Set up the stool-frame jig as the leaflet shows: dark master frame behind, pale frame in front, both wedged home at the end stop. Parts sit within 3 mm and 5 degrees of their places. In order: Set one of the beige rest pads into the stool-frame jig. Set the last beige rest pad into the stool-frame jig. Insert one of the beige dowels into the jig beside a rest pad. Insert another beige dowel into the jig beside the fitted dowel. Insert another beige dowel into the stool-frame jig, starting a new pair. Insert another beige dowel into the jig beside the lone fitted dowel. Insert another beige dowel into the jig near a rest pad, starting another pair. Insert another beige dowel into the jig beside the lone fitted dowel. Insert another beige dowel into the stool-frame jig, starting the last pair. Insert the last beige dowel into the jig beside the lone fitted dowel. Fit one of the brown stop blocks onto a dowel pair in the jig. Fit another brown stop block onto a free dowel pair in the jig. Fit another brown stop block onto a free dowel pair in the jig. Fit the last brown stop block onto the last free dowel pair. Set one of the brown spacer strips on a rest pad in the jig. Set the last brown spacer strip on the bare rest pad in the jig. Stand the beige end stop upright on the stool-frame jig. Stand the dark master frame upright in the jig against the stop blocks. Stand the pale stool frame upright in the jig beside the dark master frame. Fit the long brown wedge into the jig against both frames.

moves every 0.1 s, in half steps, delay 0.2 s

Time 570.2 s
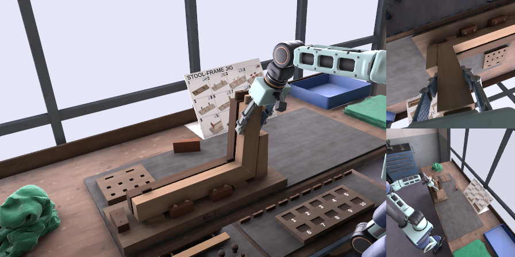C525 R538622506467588533414486450062e621560419

Re502490504
Re502490504
Re502490504
Re502490504
R500500500501500498519e502490504
Re502490504
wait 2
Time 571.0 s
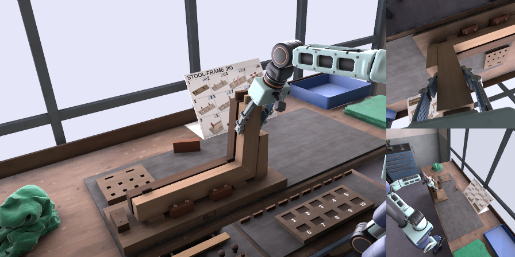C525 R538622507468588534414488450064e621560419

hold
hold
R502492494
R507476488
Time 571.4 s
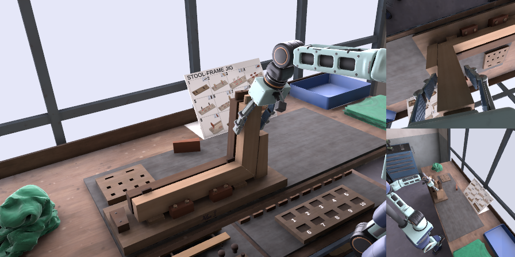C525 R538622506468588534414487450081e621559419

R510460482
R511450478
R513446477e525490492
R513442477e524490493
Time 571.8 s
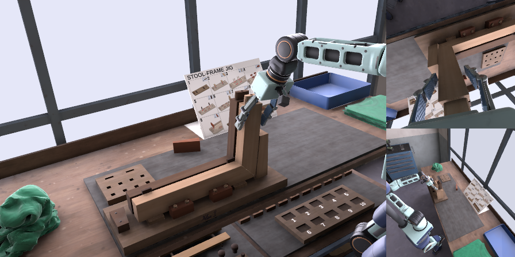C525 R540616504467588534414487450081e624558418

R511432480e518484500
R506416487e512476507
R502406494e504468517
R501404498e501466521
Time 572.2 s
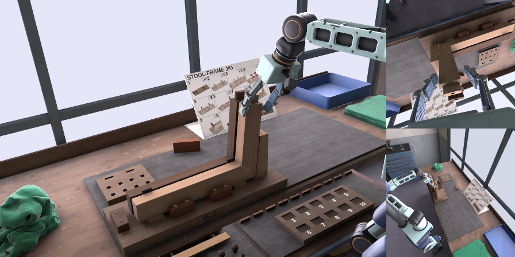C525 R542602499467588534414487450081e630555417

R502420501e496470520
R499442502e496478515
R499466502e497486510
R500488500e499496504
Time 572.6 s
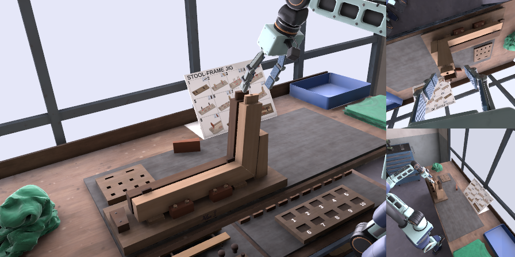C525 R543583498467588534414487450081e630548421

Re499500502
R500500500499500502500
hold
R500500500
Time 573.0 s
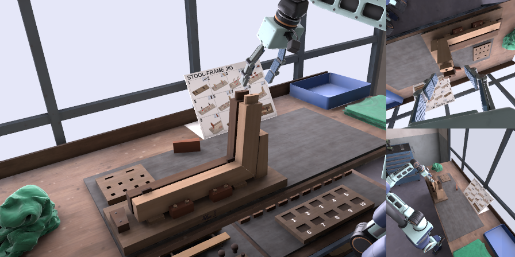C525 R543580498467588534414487450081e630546422

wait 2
R500502500
hold
R498502499
hold
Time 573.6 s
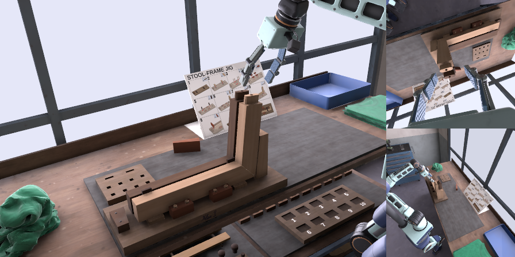C525 R543580498467588533414487450081e630546422

hold
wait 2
B501503499
B501505498
B502508497
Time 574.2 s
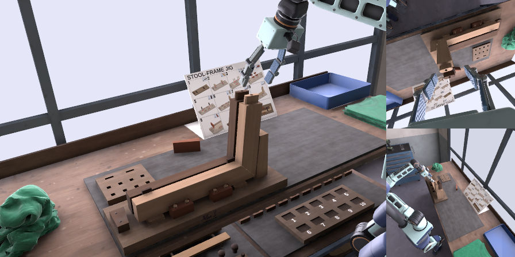C525 R543580498467588533414487450081e630546422

R500500500 B503510497
B504512496
B504513495
B505515495
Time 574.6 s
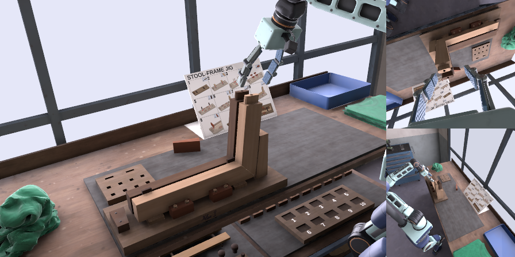C525 R540580497467588534414486451081e627546420

B505518494
B506520493
B506522492
B507524492
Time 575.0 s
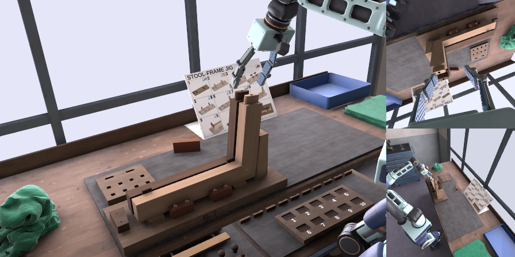C525 R535580495468588534413487452081e621546416

B508525491
B509527491
B509528490
B509530490
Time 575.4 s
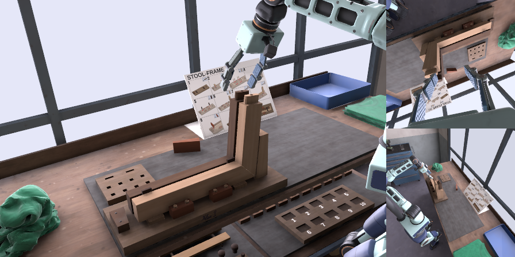C525 R528580491469588535412487455081e611546411

B509532489
B510533489
B510533488
B511535488
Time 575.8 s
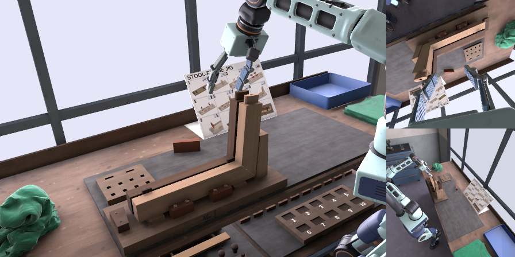C525 R517580487470588536411487457081e598546404

B511536487
B511537487
B512538487
B512538487
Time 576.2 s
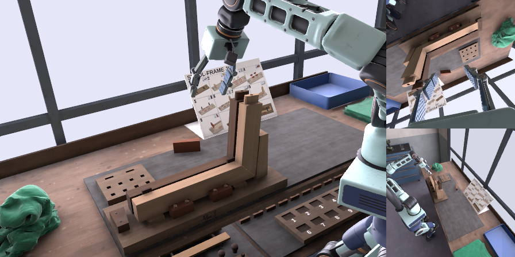C525 R505580482471588537409487461081e583546396

B512540486
B512539486
B512539486
B512540486
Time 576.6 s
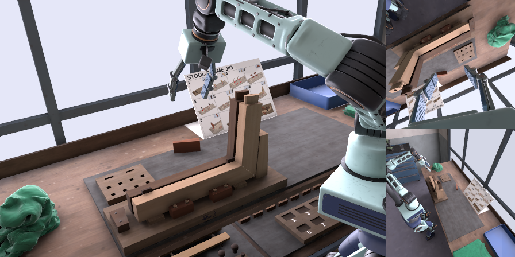C525 R494580478472588538408487464081e566546388

B512541486
B513540486
B513540486
B512540486
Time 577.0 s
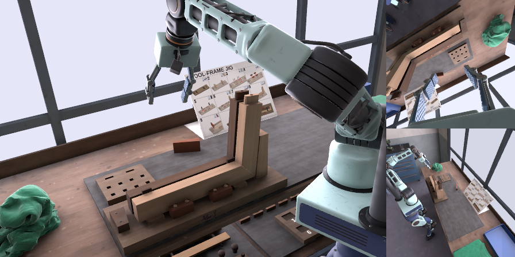C525 R478580473474588539406487468081e548546381

B512540486
B512540486
B512539487
B512539487
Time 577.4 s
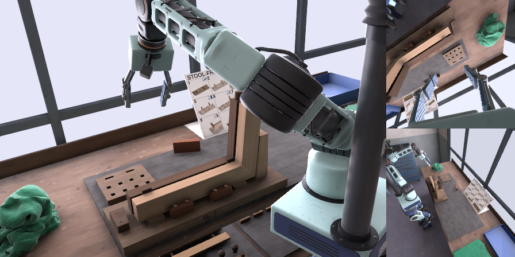C525 R463580469476588540405487473081e530546374

B512537487
B511537487
B511535488
B511535488
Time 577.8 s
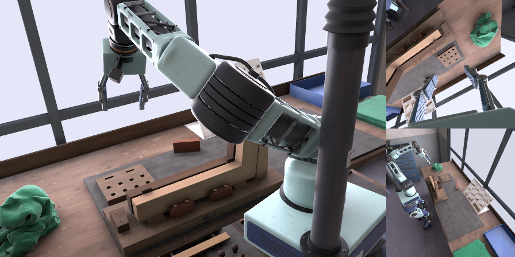C525 R449580466478588541404487476081e512546369

B510534488
B510532489
B509530489
B509529490
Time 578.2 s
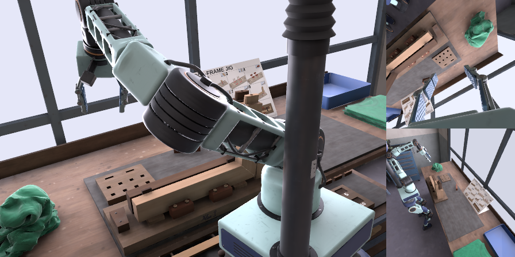C525 R438580464479588542403487480081e495546364

B508528490
B508526491
B507524492
B507523492
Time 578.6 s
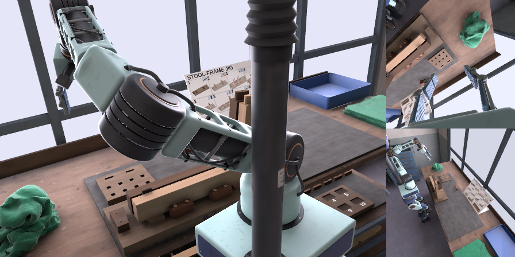C525 R426580463480588543402487483081e482546361

B506521493
B506519494
B505517494
B505515494
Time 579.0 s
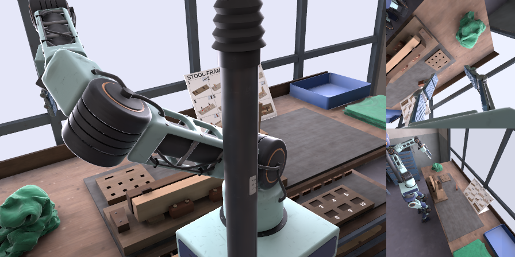C525 R417580462482588543402487485081e471546359

B504512495
B503510497
B502509497
B502507498
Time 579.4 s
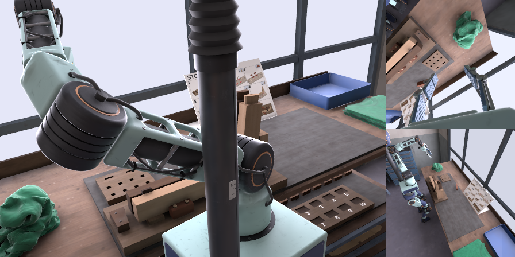C525 R412580461482588543402487487081e463546358

B501504499
B501502499
hold
hold
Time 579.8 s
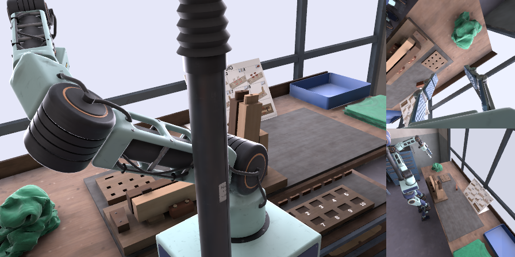C525 R409580461483588544402487488081e460546357

hold
hold
hold
R500500503
R503500505499502502500
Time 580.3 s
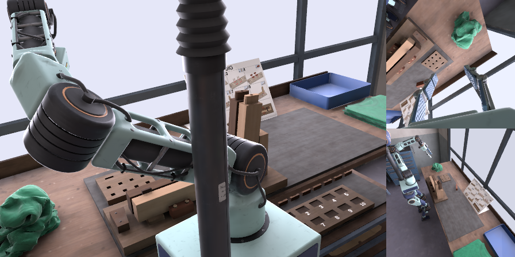C525 R409580461483588544402487488081e460546357

R505500509496504502500e504484511
R507500511495504503500e506478515
R509500515495506503500e508474519
R510500519492508504500e509470523
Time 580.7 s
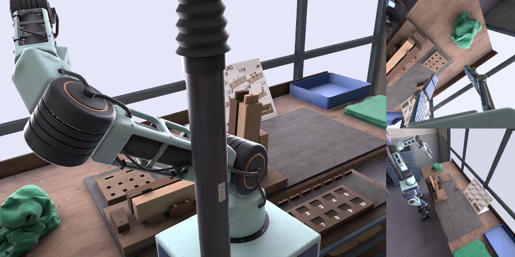C525 R410580462483589543402486489081e460545358

R511500522491508505500e511466527
R514500524491508505500e514464530
R514500524491508505500e517460532
R514498527489510507500e521456538
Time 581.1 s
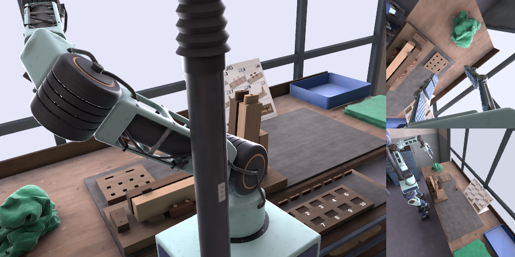C525 R412580467482591538402482496081e462538363

R516498528488512508500e523454542
R517498530487512510500e529452547
R519498531487512510500e535452549
R519496534487512510500e539452553
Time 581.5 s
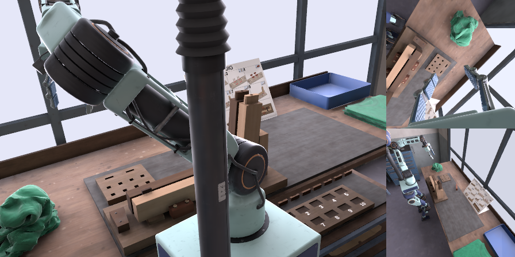C525 R415580473480593531403477506081e466529371

R517494532487512513500e545452558
R517494532486512514500e551454560
R519492531484512516500e557456563
R519488534486512517500e563458565
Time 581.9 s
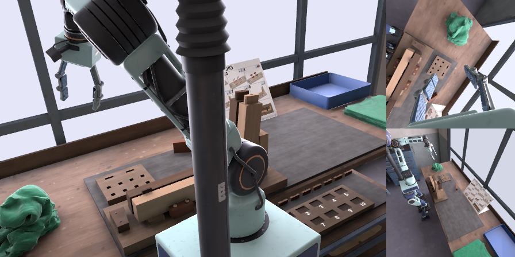C525 R419579480474594523406470518081e475518383

R519484534486512517500e569462564
R516478531486510520500e574468564
R508470525487510523500e581472562
R497456513484508526500e590478561
